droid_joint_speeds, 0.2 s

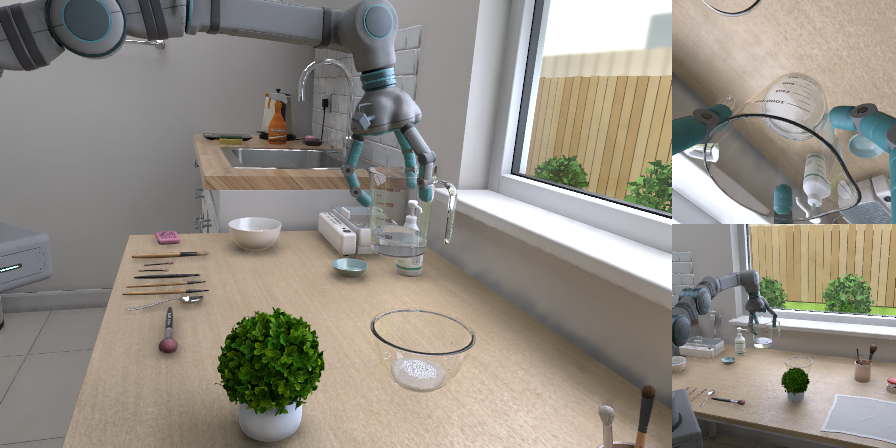R joints -50 58 1 34 -5 73 -101, 619 571 994, 22 14 -96, -87 48 -13, 109, tips 0 -68 179, 53 29 179, -57 32 179. Camera 946 -286 1161, -45 86 -25, 88 48 5

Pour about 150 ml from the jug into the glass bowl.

[0.08, -0.52, 0.29, 0.52, -0.44, -0.42, 0.65, 0.49, 0.000, 0.000, 0.000, 0.000, 0.000, 0.000, 0.000, 0.000, 0.000]
